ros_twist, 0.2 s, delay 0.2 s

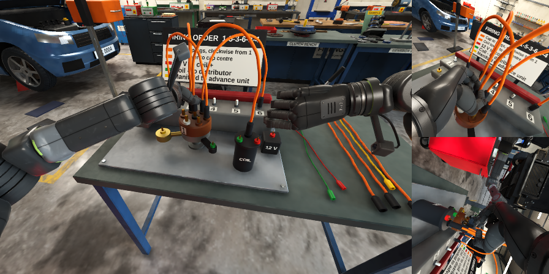R 515 -154 227, 75 50 -43, -55 83 0, 9, tips 18 30 107, 18 64 108, 6 43 74, -10 40 66, -21 40 60. L 651 30 198, 53 -63 -56, -78 -62 -5, 0, tips 18 -36 106, 19 -54 108, 6 -45 62, -10 -44 56, -23 -42 51. Base. Head 0 30. Camera 173 -1 445, 76 0 -64, 0 -100 0

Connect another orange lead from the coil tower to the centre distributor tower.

right_twist: {linear: {x: 0.000, y: 0.000, z: 0.000}, angular: {x: 0.00, y: 0.00, z: 0.00}}
right_gripper: {position: 0.008}
right_thumb: {thumb_x: 0.000, thumb_y: 0.000, thumb_z: 0.000}
right_index: {index_x: 0.000, index_y: 0.000, index_z: 0.000}
right_middle: {middle_x: 0.000, middle_y: 0.000, middle_z: 0.000}
right_ring: {ring_x: 0.000, ring_y: 0.000, ring_z: 0.000}
right_little: {little_x: 0.000, little_y: 0.000, little_z: 0.000}
left_twist: {linear: {x: -0.001, y: 0.000, z: -0.004}, angular: {x: 0.00, y: 0.00, z: 0.00}}
left_gripper: {position: 0.001}
left_thumb: {thumb_x: 0.000, thumb_y: 0.000, thumb_z: 0.000}
left_index: {index_x: 0.000, index_y: 0.000, index_z: 0.000}
left_middle: {middle_x: 0.000, middle_y: 0.000, middle_z: 0.000}
left_ring: {ring_x: 0.000, ring_y: 0.000, ring_z: 0.000}
left_little: {little_x: 0.000, little_y: 0.000, little_z: 0.000}
cmd_vel: {linear: {x: 0.000, y: 0.000}, angular: {z: 0.00}}
head: {pan: 0.00, tilt: 0.00}
